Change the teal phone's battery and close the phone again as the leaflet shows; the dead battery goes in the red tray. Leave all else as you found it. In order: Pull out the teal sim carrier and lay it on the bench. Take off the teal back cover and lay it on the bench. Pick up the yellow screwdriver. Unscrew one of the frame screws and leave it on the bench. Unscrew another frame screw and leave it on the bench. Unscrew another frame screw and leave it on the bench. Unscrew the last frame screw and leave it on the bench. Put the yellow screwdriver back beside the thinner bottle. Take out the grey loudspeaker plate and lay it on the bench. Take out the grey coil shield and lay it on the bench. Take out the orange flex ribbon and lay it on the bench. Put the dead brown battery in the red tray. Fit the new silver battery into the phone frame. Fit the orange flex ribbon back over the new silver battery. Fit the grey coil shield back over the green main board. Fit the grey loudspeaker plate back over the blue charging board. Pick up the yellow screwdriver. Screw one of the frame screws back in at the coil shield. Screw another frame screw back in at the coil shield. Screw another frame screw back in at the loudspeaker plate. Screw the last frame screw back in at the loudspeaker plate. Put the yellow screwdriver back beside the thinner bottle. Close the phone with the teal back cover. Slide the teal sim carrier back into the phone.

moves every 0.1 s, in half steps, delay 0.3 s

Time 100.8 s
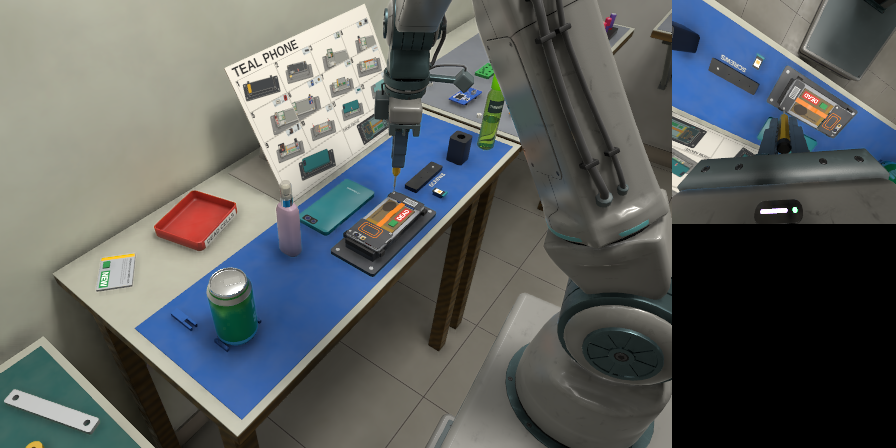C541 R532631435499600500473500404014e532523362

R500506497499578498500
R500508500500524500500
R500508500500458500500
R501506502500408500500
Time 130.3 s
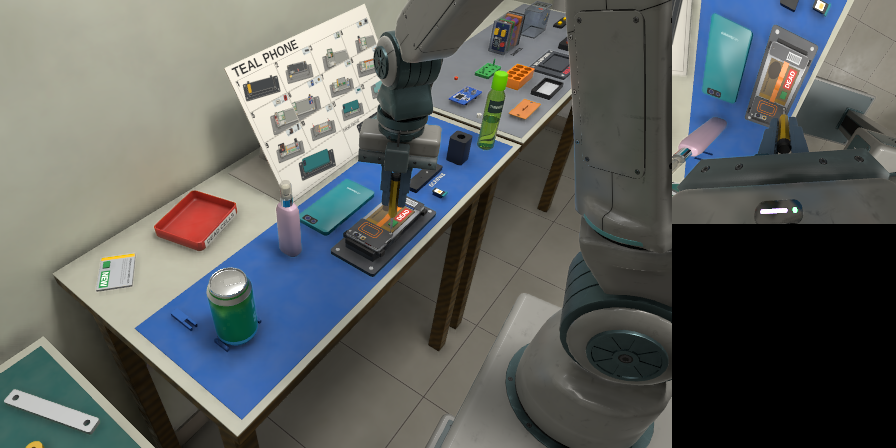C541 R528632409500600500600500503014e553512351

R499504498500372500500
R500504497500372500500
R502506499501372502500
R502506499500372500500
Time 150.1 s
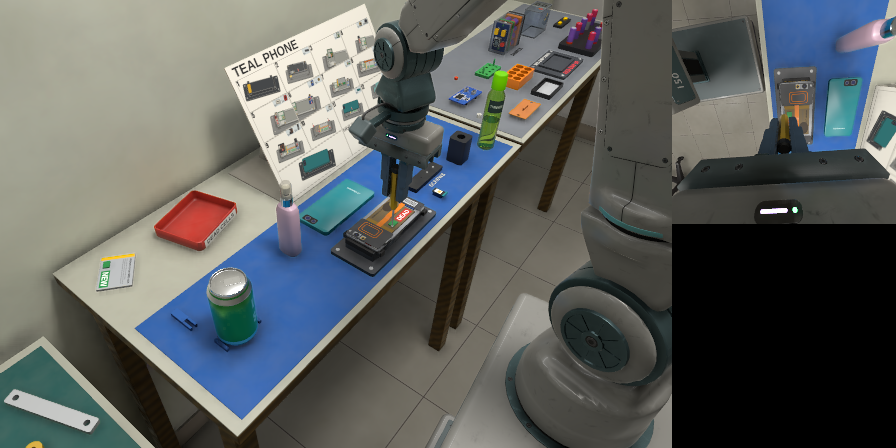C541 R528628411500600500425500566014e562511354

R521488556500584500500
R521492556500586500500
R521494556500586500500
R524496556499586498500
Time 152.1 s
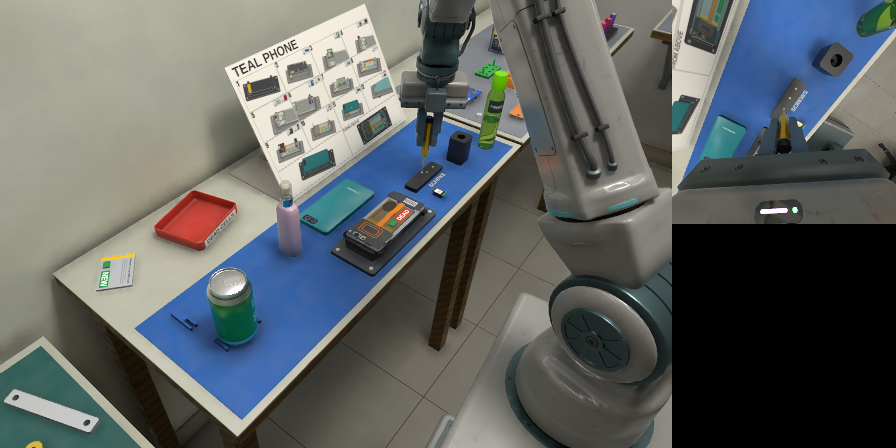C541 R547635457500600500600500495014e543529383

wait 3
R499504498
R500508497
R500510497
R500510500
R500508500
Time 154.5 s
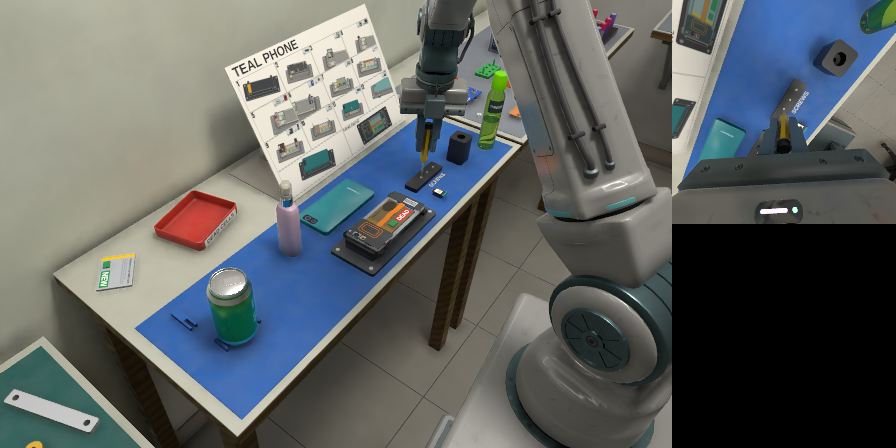C541 R547638457499600498600501495014e544530385

R511502516470500523500
R512504514473500521500
R505504506483500514500
R499500498
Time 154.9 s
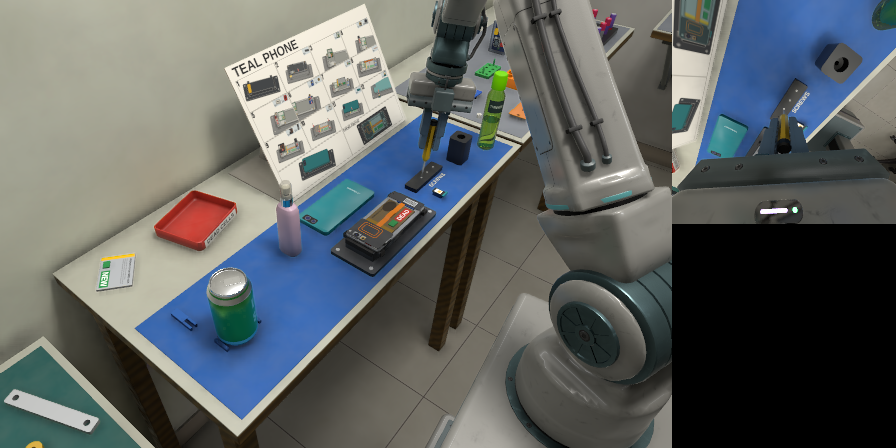C541 R549639460486598483599513494014e550537397

R496498495
R496500495
R496500495
R496498495
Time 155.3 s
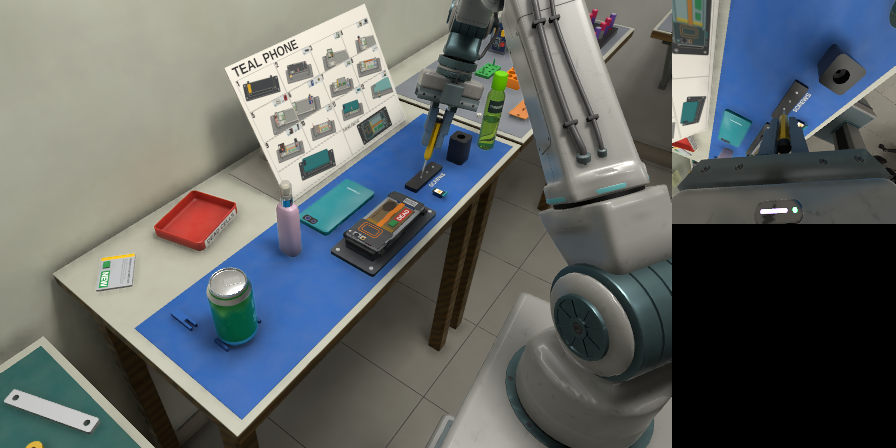C541 R550639461478594473598521492014e553540401

R495490494503500497500
R495484494506500495500
hold
R500496497
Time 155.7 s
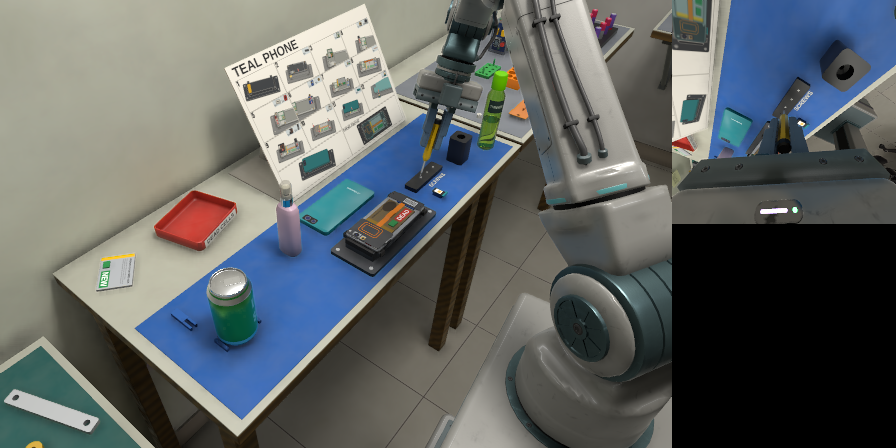C541 R549639460478594474598520492014e552539400

hold
hold
R496492495499506498500
R491482489496516495500
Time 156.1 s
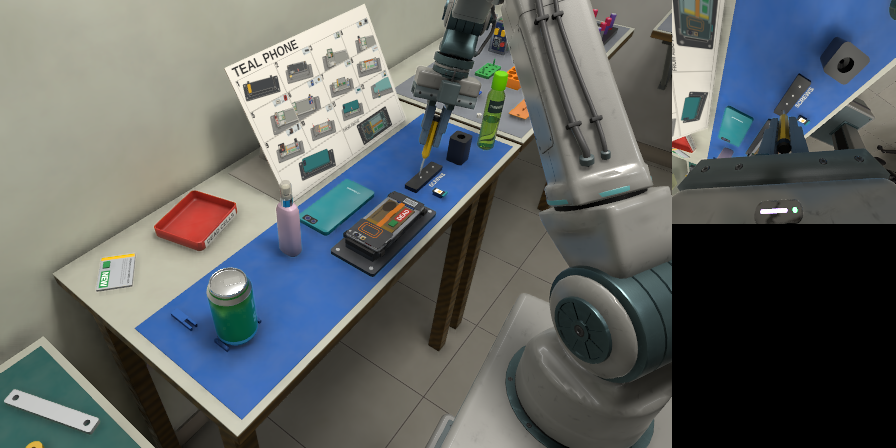C541 R549638459480595476598518493014e552537398

R483468477494532490500
R476460468491548487500
R469458461490562482500e467468446
R465462453490570479500
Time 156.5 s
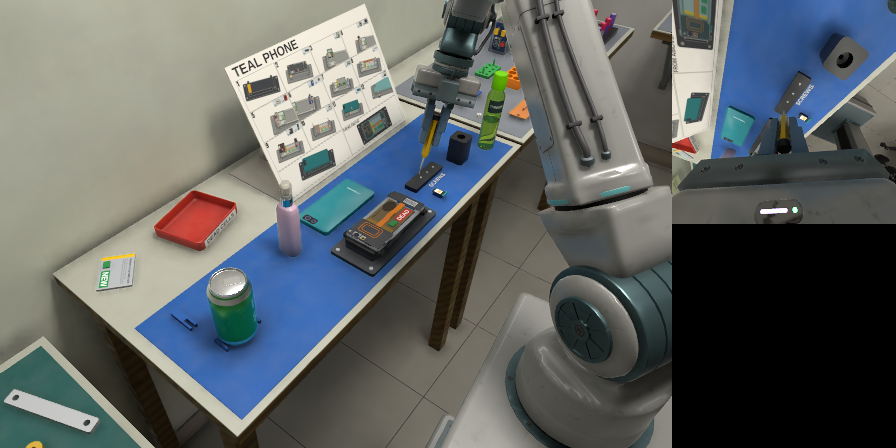C541 R548635457480595476598516485014e550535395

R463472450490574477500
R463480450493578477500
R464492452496578477500
R463498450498578476500
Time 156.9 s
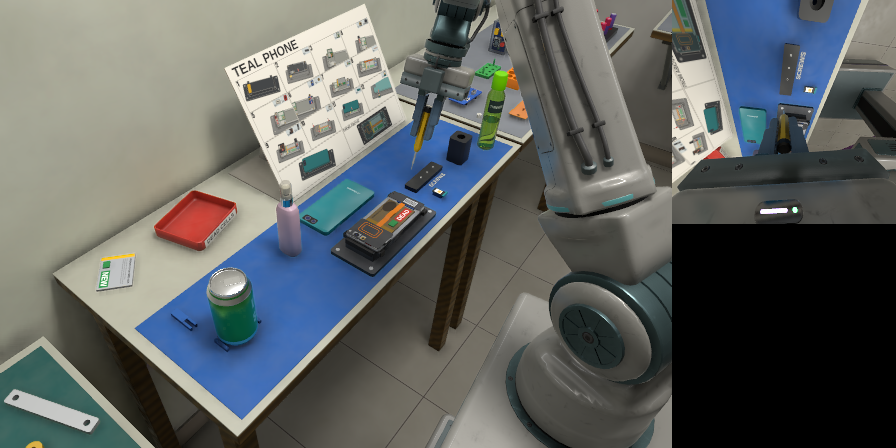C541 R540626448483596479578500438014e544528383

R464500452499578477500
R464500452499580480500
R464500452501580483500e468490435
R463502450503580482500
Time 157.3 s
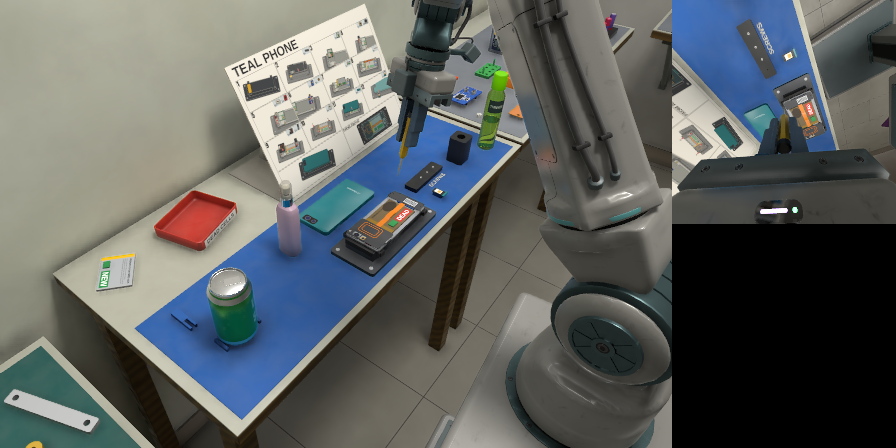C541 R533625439488598485539491409014e538524370

R461502452504580483500
R464500452504580486500
R464502452505580488500
R463506450505582488500
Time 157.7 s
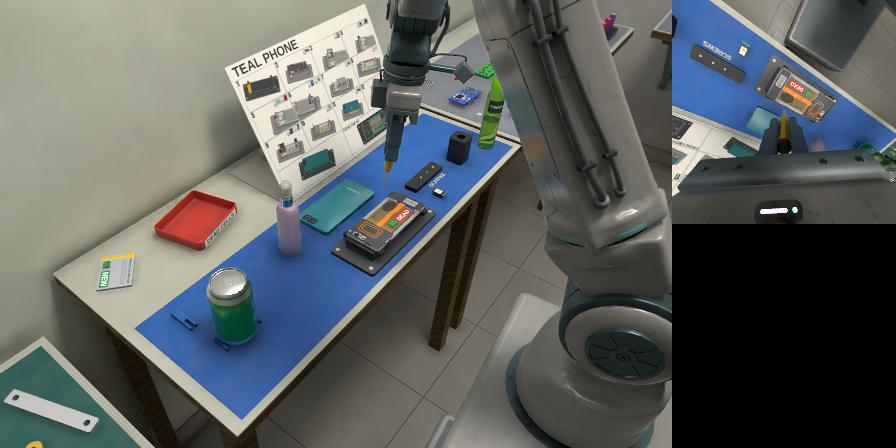C541 R526626429493599492483491402014e531522357

R463512450503580492500
R465516453503576495500e456522440
R471516459502564496500
R474516467500552497500
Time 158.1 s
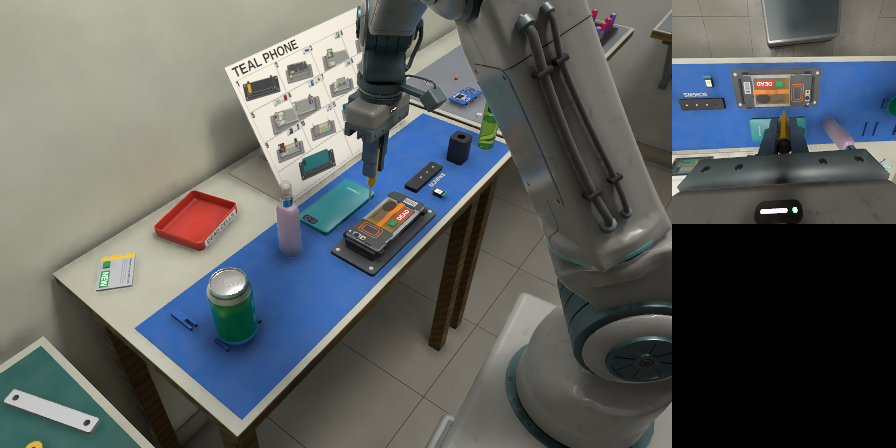C541 R518626419499600498432498427014e525523343

R483512480500536500500
R492508488500522500500
R496502493500510500500
R499500498
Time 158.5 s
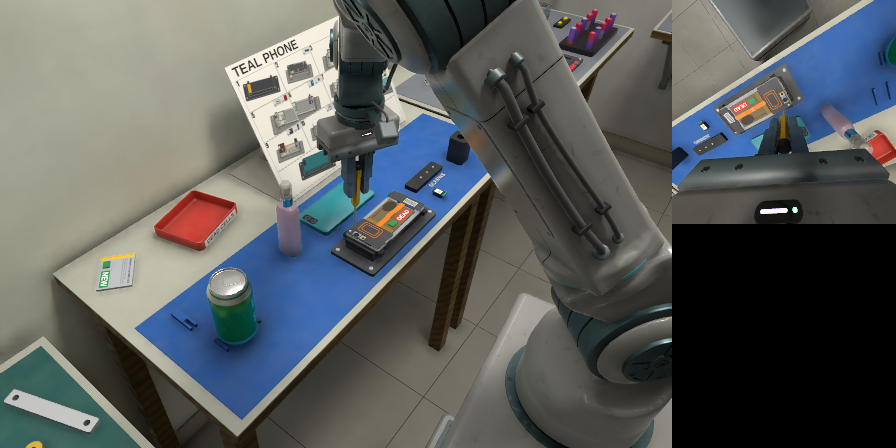C541 R512629412500600500408500462014e518527335

hold
hold
hold
hold
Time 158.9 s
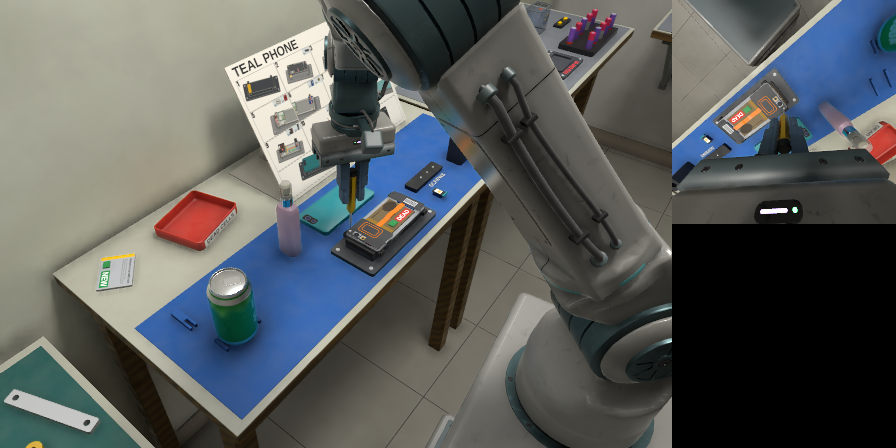C541 R512630410500600500405500468014e517528334

R500500500
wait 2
R500504500
R500508500
R500508500
R500506500
R502506499
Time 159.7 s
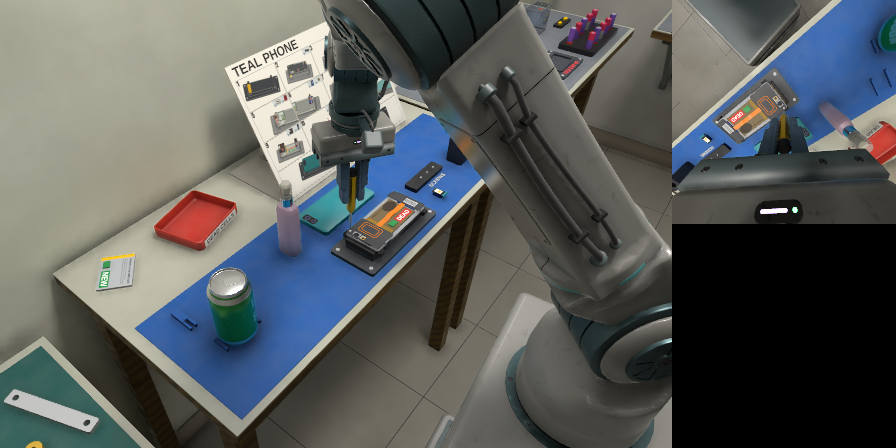C541 R511630410500600500405500468014e517528334

R500506500500492500500
R500506500500452500500
R500506500500406500500
R501506502498378501500
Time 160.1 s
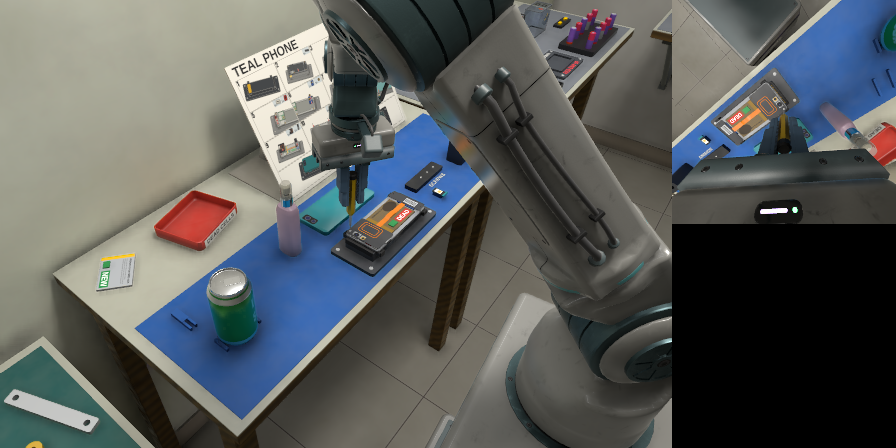C541 R512632411500600501405500468014e517528335

R501506502498372501500
R501506502500372503500
R500506500501372502500
R500506500501372502500
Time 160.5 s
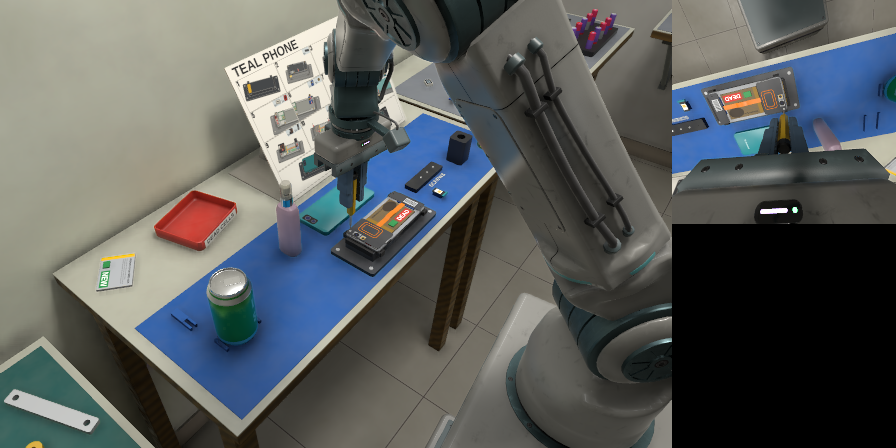C541 R512632411500600500444500417014e526522340

R498506501500372500500
R498506501498372501500
R498506501498370501500
R498506501500370503500
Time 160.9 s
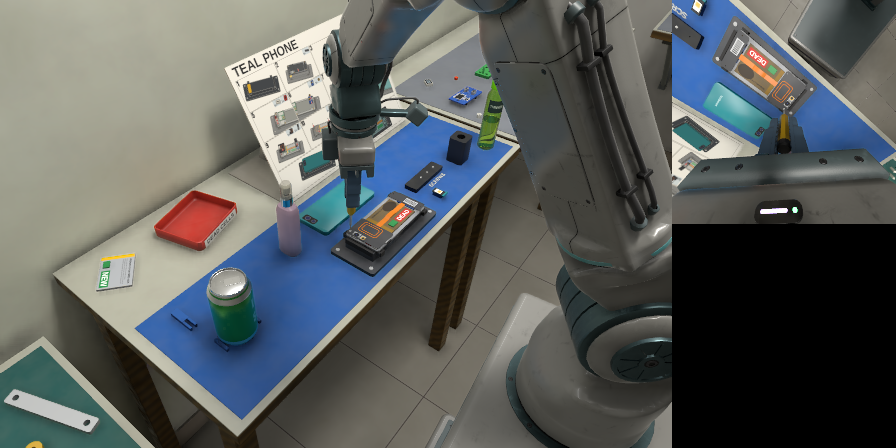C541 R512632411500600501540500408014e535518346

R498506501501372502500
R497506500501372502500
R497506500500372500500
R497506500500372500500
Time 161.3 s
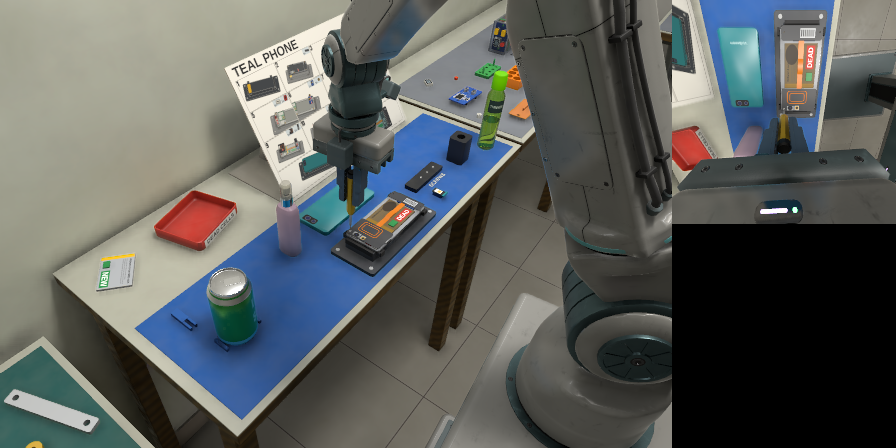C541 R511632411500600500593500464014e541516351

R499506498501372502500
R499506498500372503500
R499506498498372501500
R499506498500372500500
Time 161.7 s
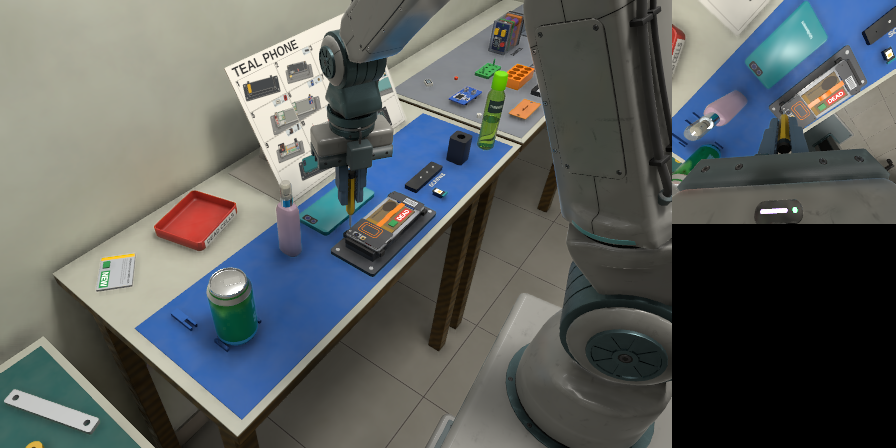C541 R511632411500600500586500551014e545515354

R500506497501372502500
R500506497501372502500
R500506497500372500500
R502506499500372500500
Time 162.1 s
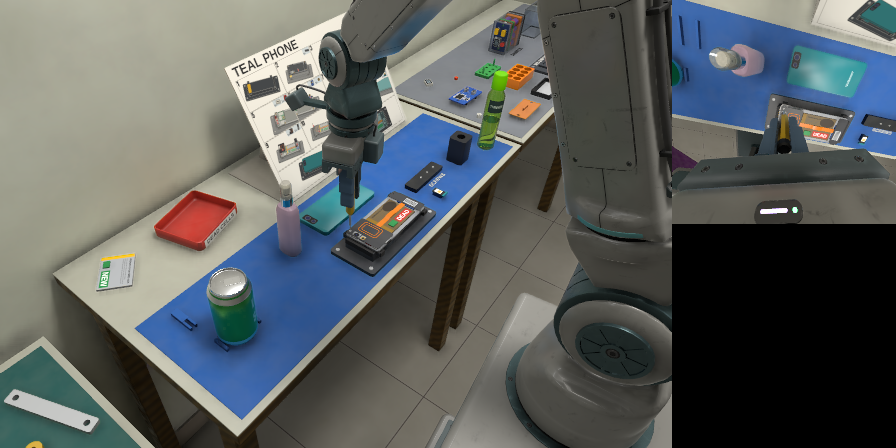C541 R511632411500600500515500599014e549515357

R502506499498372501500e509502511
R502506499498372501500
R502506499500380500500
R500506500500420500500
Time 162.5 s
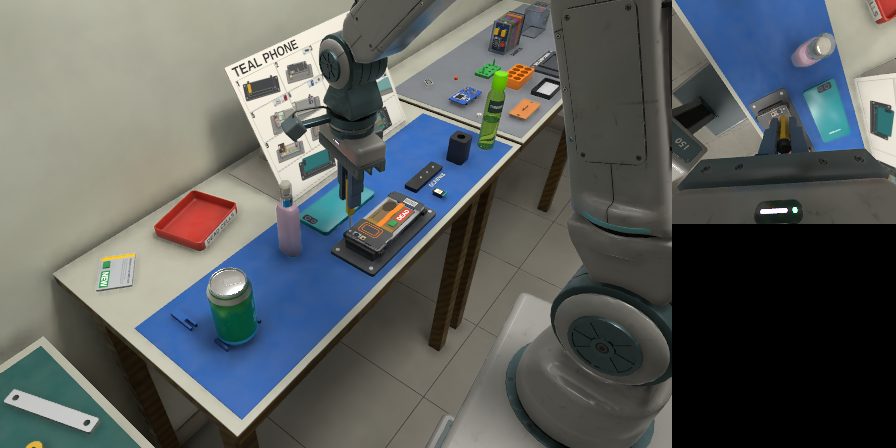C541 R511632410500600500432500573014e552514359

hold
hold
hold
hold
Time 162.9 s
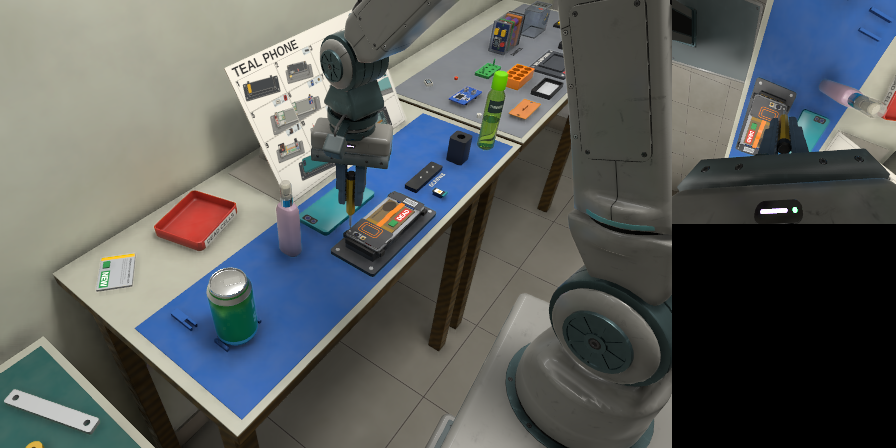C541 R511632410500600500401500514014e554514361

R500500500
R500496500500508500500
R500494500500548500500
R498496501500594500500
R497498500500620500500
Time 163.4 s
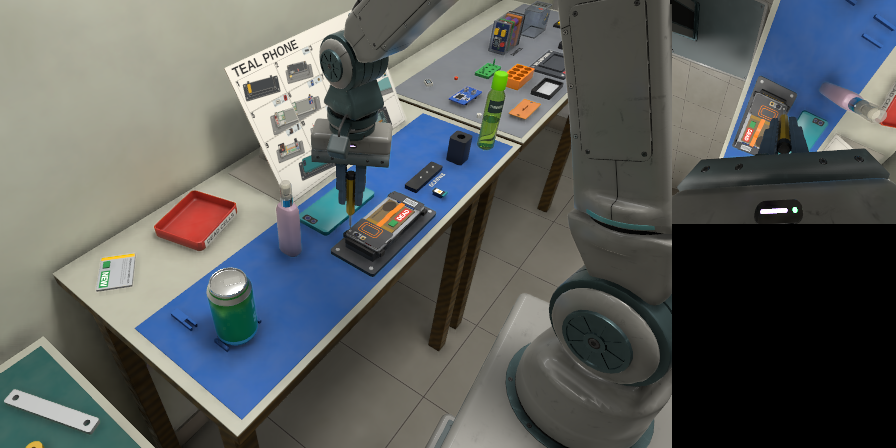C541 R511632410500600500401500514014e554514360

R498500501500626500500
R500500500500628500500
R500500503499626498500
R498500501499626498500
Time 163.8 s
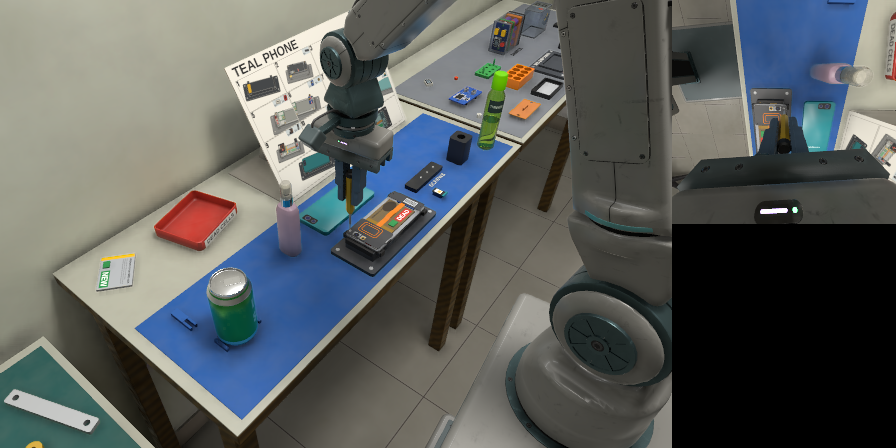C541 R511631410500600500430500571014e552514358

R500500503499626498500
R501500502500626497500
R501500502499626498500e479502484
R500500500500628500500
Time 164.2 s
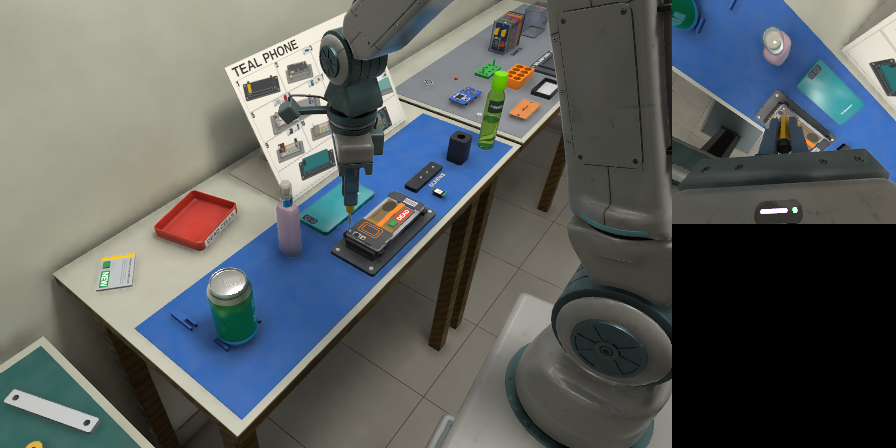C541 R510631411500600500512500599014e549515356

R501500502500628500500
R503500500502626499500
R503500500499626498500
R502500499499626498500
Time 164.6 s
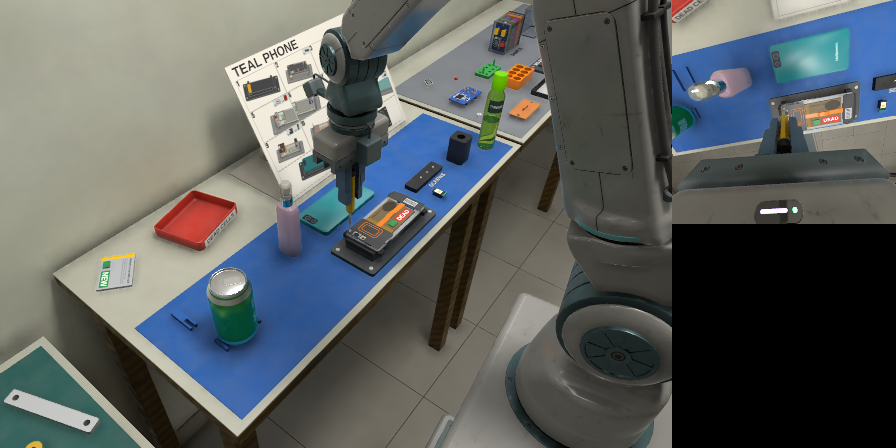C541 R511631411500600500585500552014e545515353

R503500500500626500500
R502500499502626499500
R502500499499628498500e469508476
R502500499499628498500
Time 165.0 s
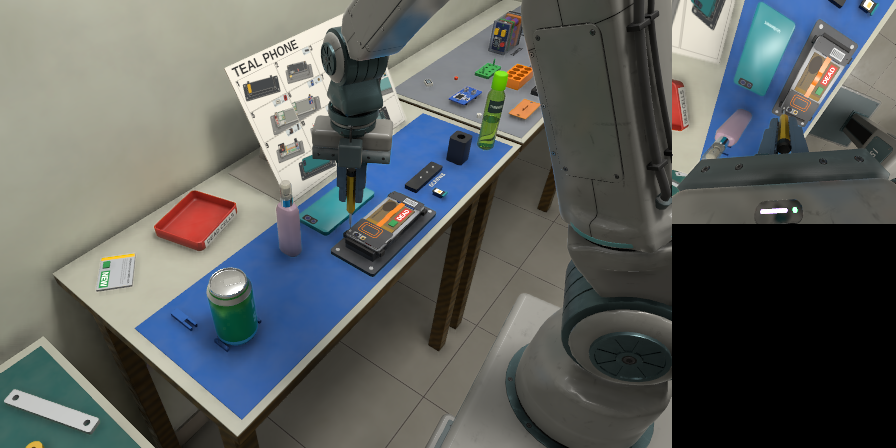C541 R511631411500600500594500466014e541516350

R500500500499626498500
R500500497502626499500
R499502498502626499500
R500502497499626498500
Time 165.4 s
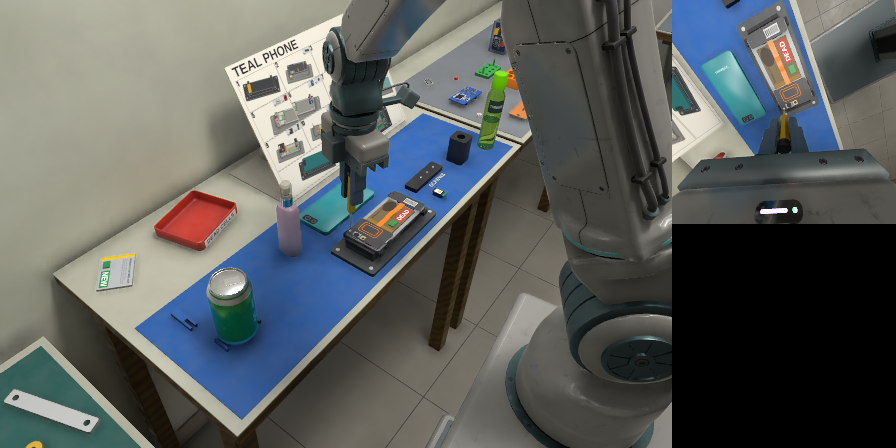C541 R512631411500600500532500405014e535518346

R499500498499626498500e450526469
R499500498499626498500
R499500498502618499500
R500506500500576500500
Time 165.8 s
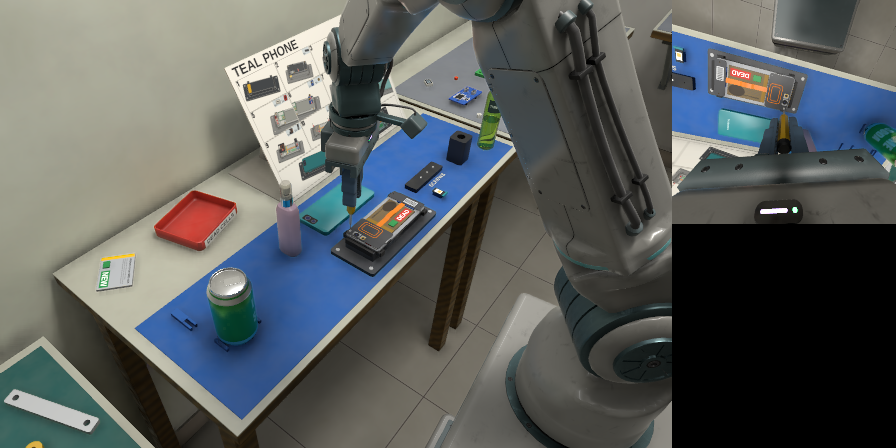C541 R512631411500600500446500416014e527522340

R500510500500522500500
R501508502500456500500
R500506500500404500500
R501506502500378500500
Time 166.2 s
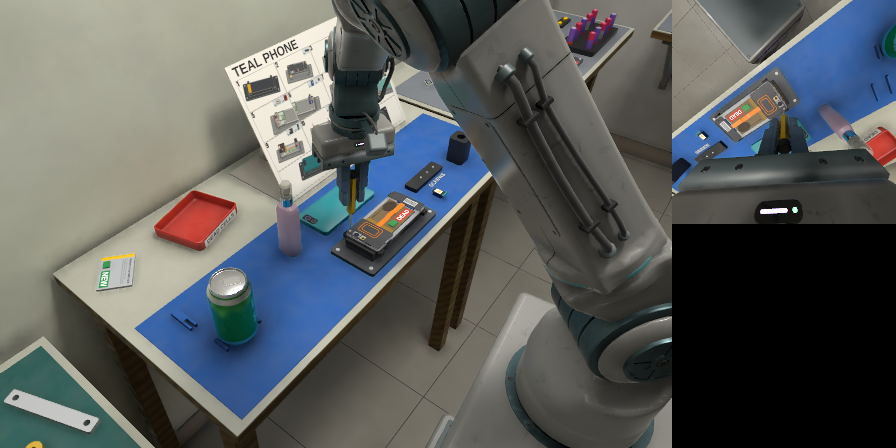C541 R511631410500600500406500467014e520526336

R501506502498372501500
R501506502498370501500
R501506502501370502500
R500506500501370502500
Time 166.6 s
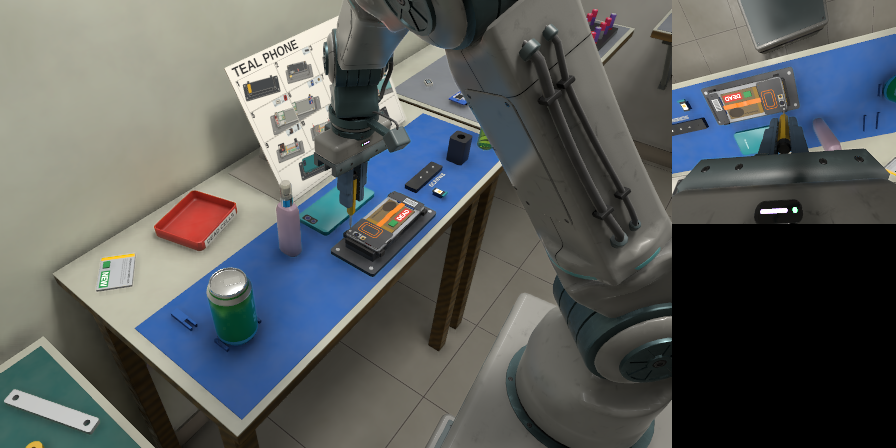C541 R512632411500600500444500417014e528521342

R500506500501370502500
R500506503500370500500
R498506501500370500500
R498506501500370500500
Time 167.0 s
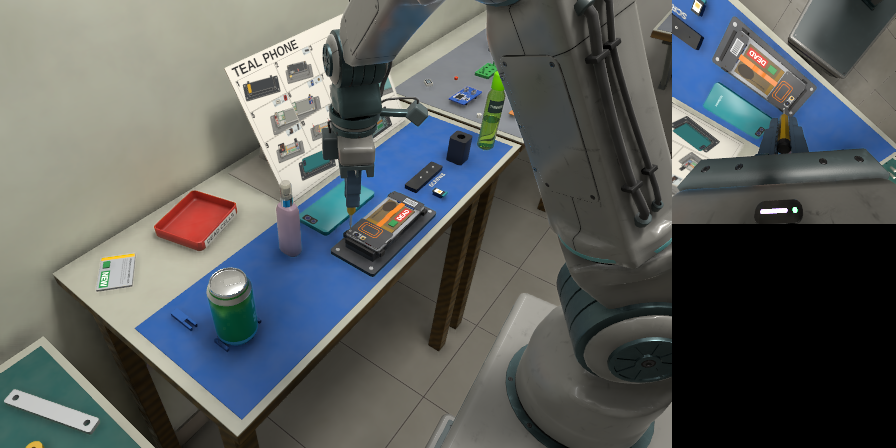C541 R512632411500600501540501408014e536517347

R498506501500370500500
R498506501498370501500
R498506501500370500500
R497506500501370502500
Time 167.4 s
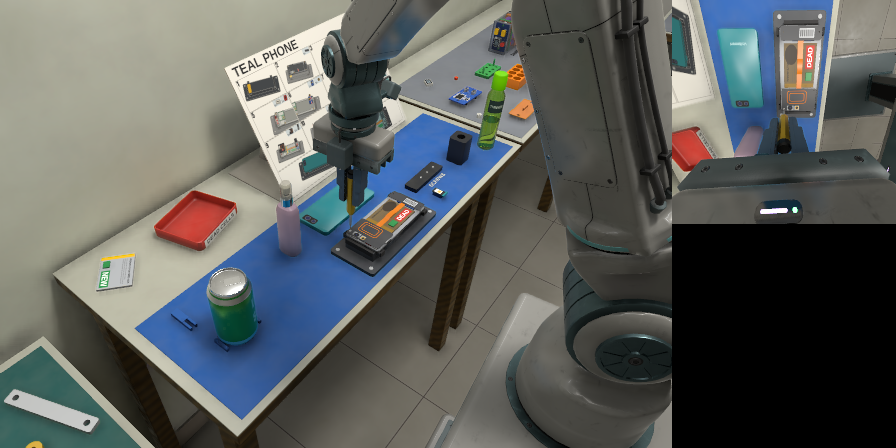C541 R511632411500600500593500463014e542516351

R499506498501370502500
R499506498500370500500
R499506498500370500500
R499506498500370500500
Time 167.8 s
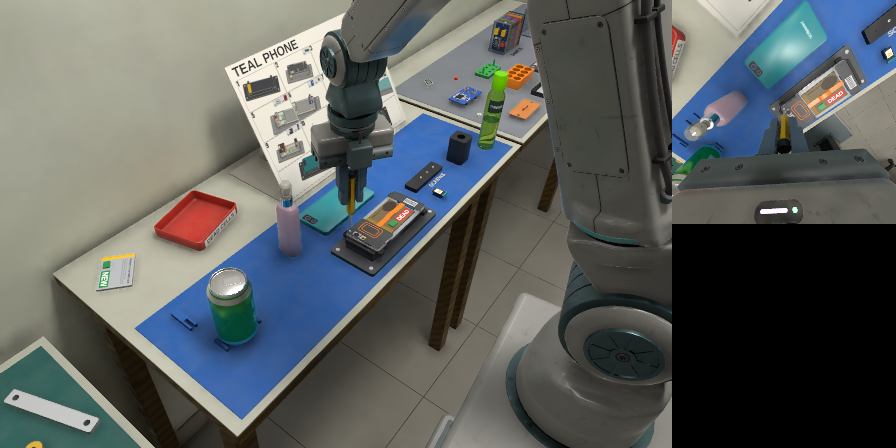C541 R511632411500600500587500550014e546515355

R499506498500370500500
R500506497500370500500
R500506497498370501500
R502506499498370501500
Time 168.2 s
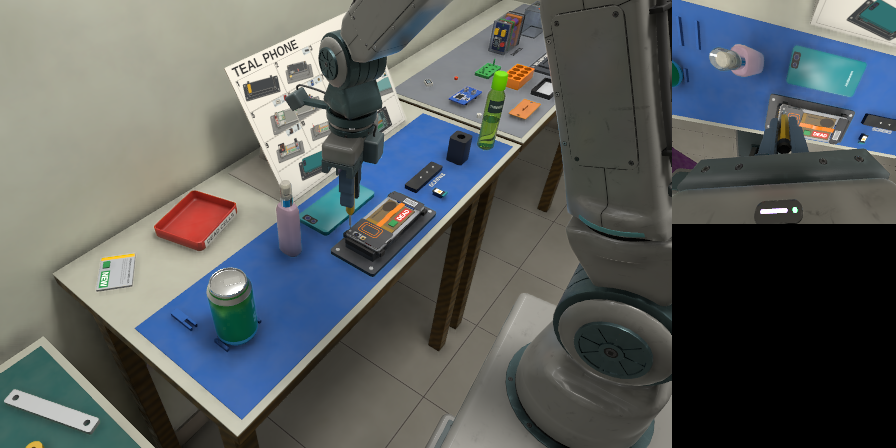C541 R511632411500600500515500599014e549515358

R502506499498370501500
R502506499501370502500
R502506499501378502500e509500508
R502506499500418500500
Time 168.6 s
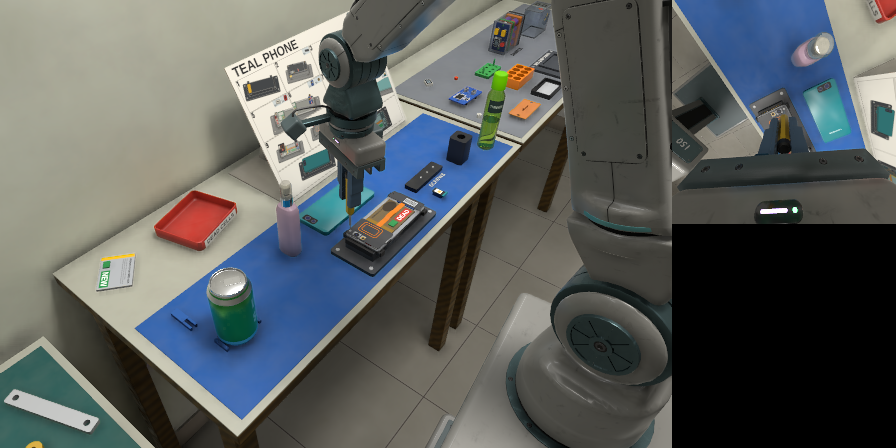C541 R511632410500600500432500574014e553514360

R500506500
hold
hold
R500500500
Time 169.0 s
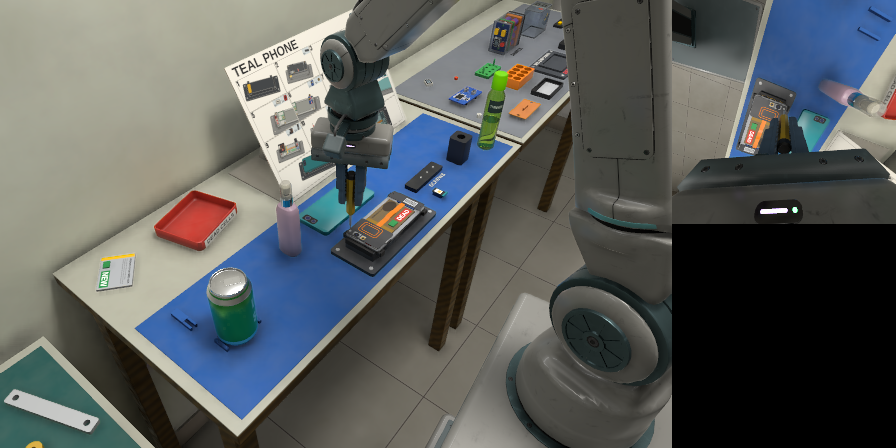C541 R511632410500600500401500514014e554514361

R500496500500506500500
R500494500500548500500
R498494501500594500500
R497498503500620500500
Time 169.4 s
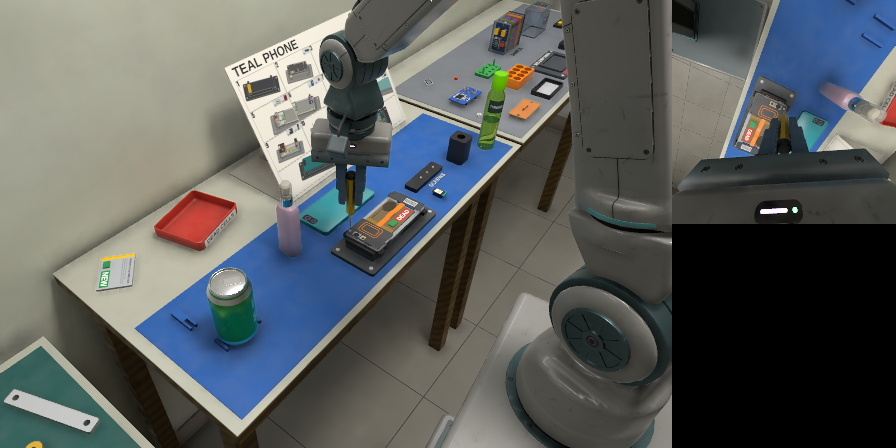C541 R511632410500600500401500514014e554514361

R498500501500626500500
R498500501502626499500
R498500501502626499500
R500500503499626498500
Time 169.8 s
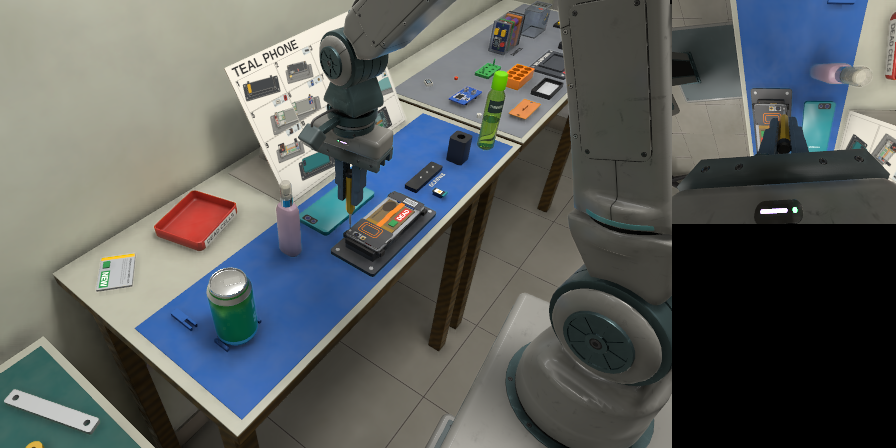C541 R511631410500600500430500572014e552514359

R501500502500626500500
R501500502500626500500
R500500500500626500500
R501500502499628498500e479504484
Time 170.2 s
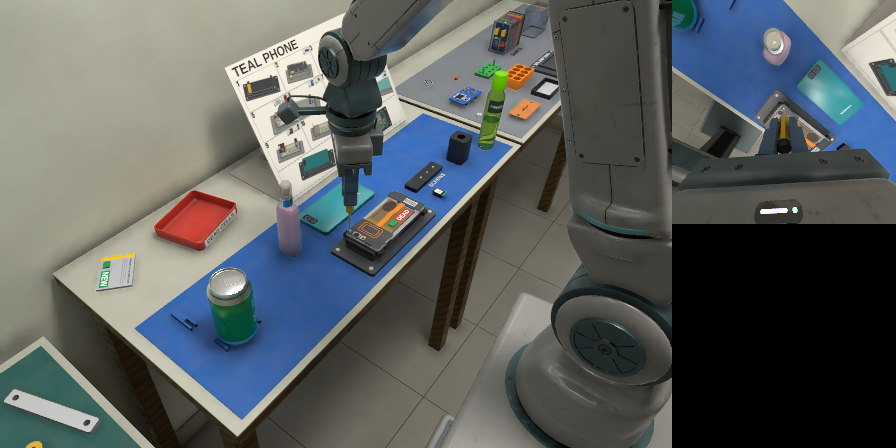C541 R511631411500600500512500599014e549514357

R501500502499628498500
R500500500500626500500
R503500500500626500500
R503500500500626500500
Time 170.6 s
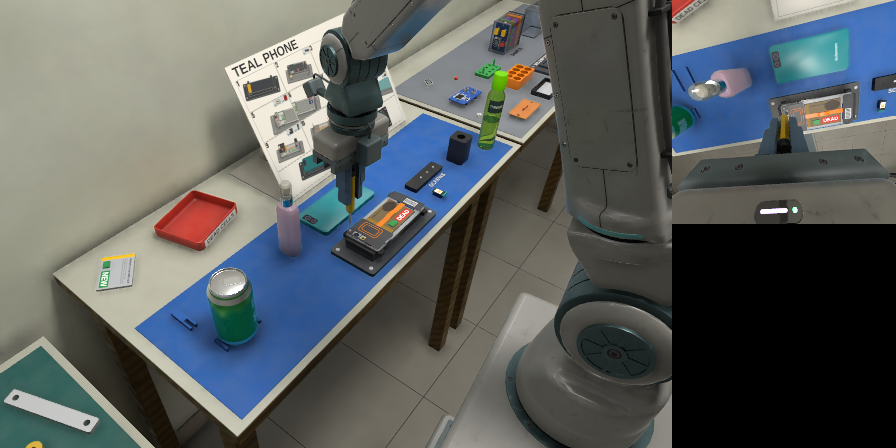C541 R511631411500600500585500552014e545515354

R503500500499626498500
R502500499499626498500
R502500499499628498500
R500500497502628499500e469508474
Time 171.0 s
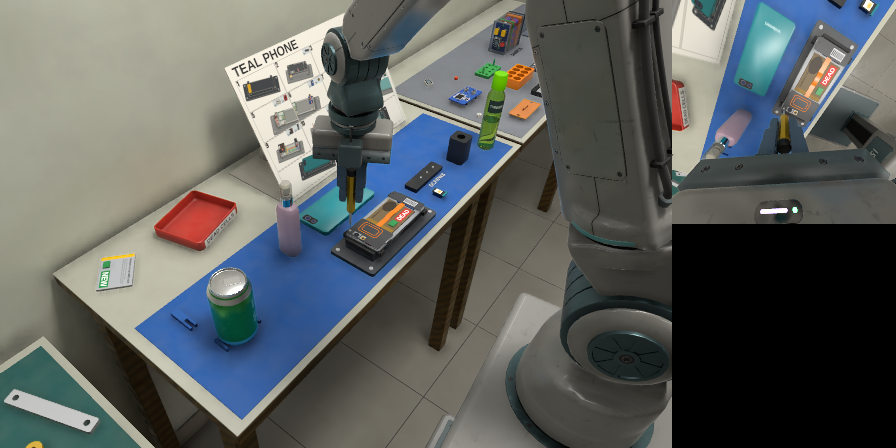C541 R511631411500600500594500466014e542516351

R502500499502626499500
R500500497500626497500
R502500499499626498500
R499500498500626500500
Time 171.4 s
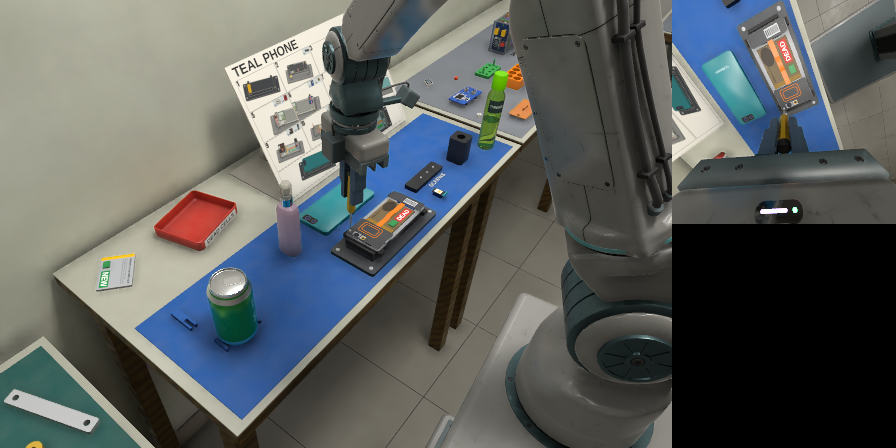C541 R512631411500600500532500405014e536517346

R499500498500626500500
R499500498499626498500
R499502498499618498500e439536465
R499506498499576498500e444536469
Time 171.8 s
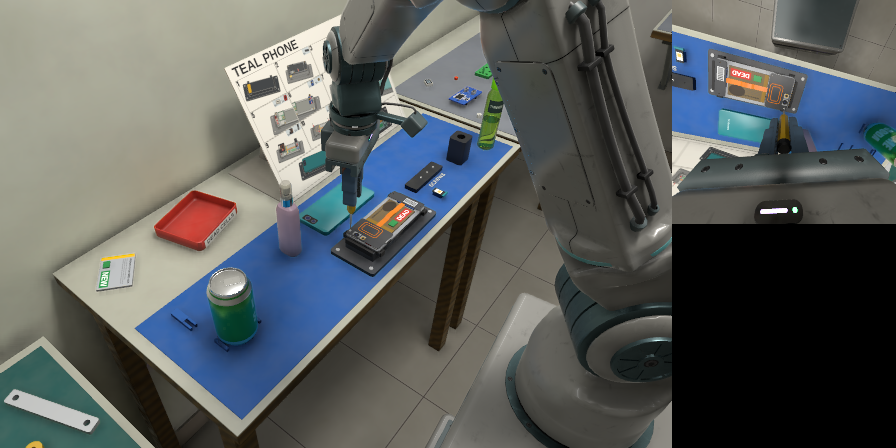C541 R512631411500600500446500416014e529520341

R499510498502522499500
R501508502500456500500
R503506503501404502500
R503506503501378502500
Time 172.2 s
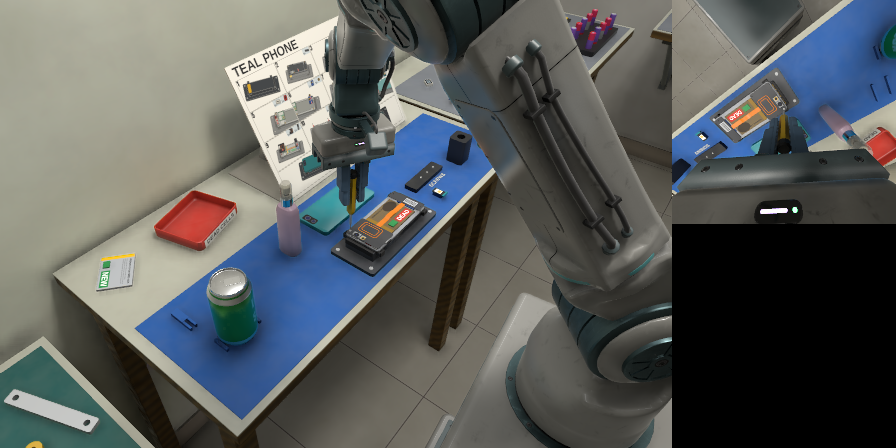C541 R511631410500600500406500467014e520526336

R503506503501372502500
R501506504501370502500
R501506504501370502500
R500506503501370502500
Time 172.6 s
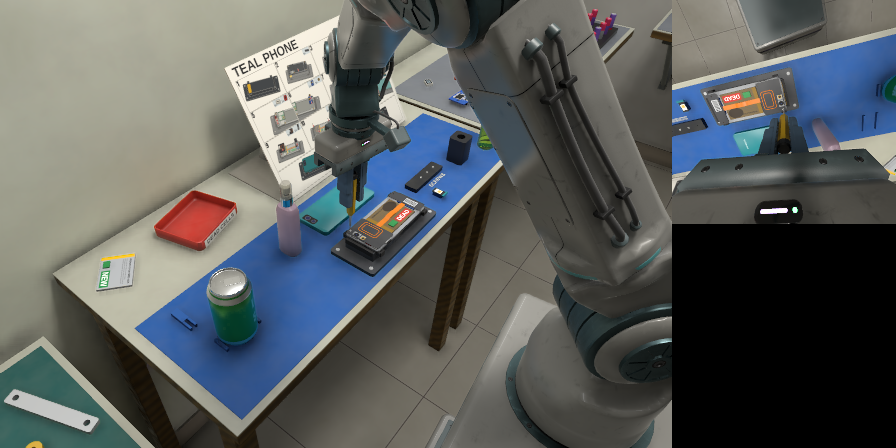C541 R512631410500600500444500417014e528521341

R500506503503370500500
R498506504501370502500
R498506504501370502500
R498506504501370502500
